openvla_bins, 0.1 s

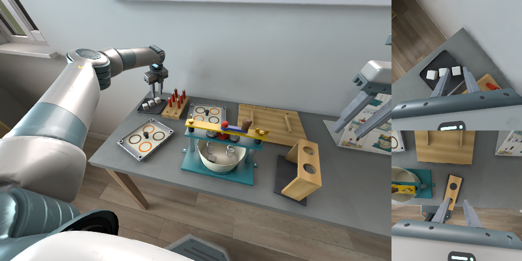R 416 -3 390, 0 69 72, 94 24 -24, 42. L -246 -231 909, -21 52 83, 70 -52 50, 40. Base. Head 20 46. Camera 562, 0 -69 -72

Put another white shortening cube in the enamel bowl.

128 128 128 128 128 128 84 128 130 129 128 128 128 80 128 128 128 128 128
